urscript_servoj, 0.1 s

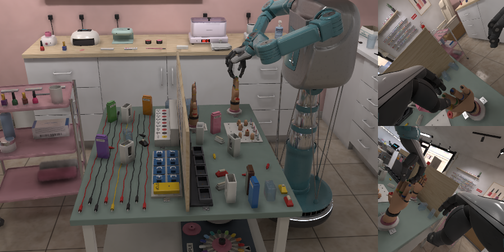R joints 49 75 -90 129 -24 -25 101, 385 -196 207, 28 36 -89, 84 36 41, 58, tips 15 10 124, 21 83 125, 4 83 125. L joints 73 15 -95 114 32 -95 99, 403 -2 222, 0 0 -100, -100 -1 0, 21, tips 15 -29 125, 21 -64 125, 4 -65 126. Torso joints 417. Base. Camera 765 1960 921, -5 -89 -45, -100 5 0
servoj([0.8634, 1.3119, -1.5753, 2.2543, -0.4135, -0.4392, 1.7680]) # right
rq_move(100) # right
set_thumb([0.015, 0.010, 0.124]) # right
set_index([0.021, 0.083, 0.125]) # right
set_middle([0.004, 0.083, 0.125]) # right
servoj([1.2814, 0.2607, -1.6584, 1.9869, 0.5592, -1.6637, 1.7270]) # left
rq_move(199) # left
set_thumb([0.015, -0.029, 0.125]) # left
set_index([0.021, -0.064, 0.125]) # left
set_middle([0.004, -0.065, 0.126]) # left
set_torso([0.417])
set_base([0.000, 0.000, 0.0000])

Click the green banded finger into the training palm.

servoj([1.2821, 0.2600, -1.6576, 1.9876, 0.5602, -1.6649, 1.7267]) # left
rq_move(207) # left
set_thumb([0.015, -0.032, 0.125]) # left
set_index([0.021, -0.062, 0.126]) # left
set_middle([0.004, -0.062, 0.126]) # left
